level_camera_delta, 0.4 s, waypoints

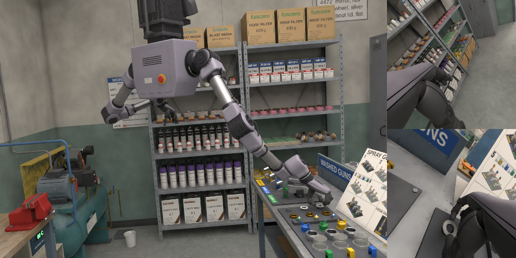R 522 565 1342, -3 100 0, 99 3 -16, 16, tips 15 24 108, 23 66 110, 5 44 70, -11 40 62, -27 38 56. L -170 220 2093, 0 100 0, -61 0 -79, 96, tips 15 12 123, 26 -105 124, 5 -106 125, -16 -106 122, -40 -102 103. Base. Camera 583, -1 13 99, 100 8 0

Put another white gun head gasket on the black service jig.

R495462524500500500485t501503499i500495498m500500497r500501497l500501497 B500500500
